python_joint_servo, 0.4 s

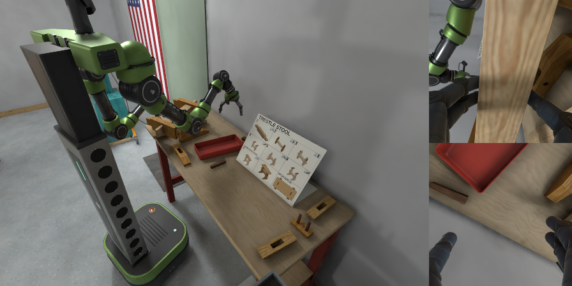R joints -6 36 89 -33 -103 -119, 683 -204 193, 10 12 -99, -40 91 7, 120, tips 0 -69 146, 12 68 147, -12 68 146. L joints 15 0 109 48 -104 -80, 487 102 144, 19 -98 -7, 1 8 -100, 50, tips 0 36 145, 12 -30 146, -12 -31 146. Torso joints 592. Base. Camera -333 -956 833, 61 54 -57, 65 -76 -2
right.servo_j([-0.100, 0.629, 1.561, -0.576, -1.806, -2.078])
right.gripper.move(0.120)
right.move_thumb(0.000, -0.069, 0.146)
right.move_index(0.012, 0.068, 0.147)
right.move_middle(-0.012, 0.068, 0.146)
left.servo_j([0.255, -0.004, 1.901, 0.833, -1.823, -1.400])
left.gripper.move(0.050)
left.move_thumb(0.000, 0.036, 0.145)
left.move_index(0.012, -0.030, 0.146)
left.move_middle(-0.012, -0.031, 0.146)
torso.move(0.592)
base.move(0.000, 0.000, 0.000)

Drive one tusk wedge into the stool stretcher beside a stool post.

right.servo_j([0.033, 0.567, 1.391, -0.696, -1.726, -1.700])
left.servo_j([0.256, -0.004, 1.903, 0.838, -1.825, -1.397])
left.gripper.move(0.035)
left.move_thumb(0.000, 0.004, 0.135)
left.move_index(0.012, -0.013, 0.141)
left.move_middle(-0.012, -0.011, 0.140)
